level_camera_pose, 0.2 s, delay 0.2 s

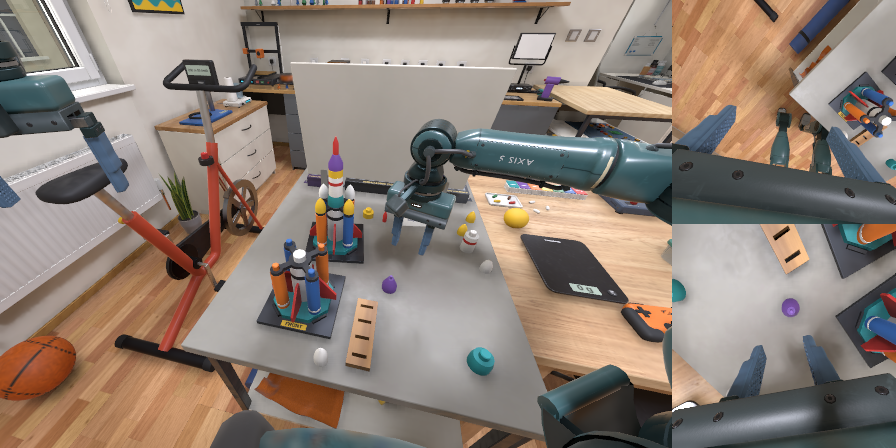R 150 354 389, -1 100 -1, -86 -1 50, 46. L -346 164 284, 0 100 0, 95 0 30, 110. Base. Camera 487, 0 62 79, 100 0 0
R538589347499600499414499550046 L414541321500600500595500530110 B500500500

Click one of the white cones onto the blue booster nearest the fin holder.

R564596353499600499421500562046
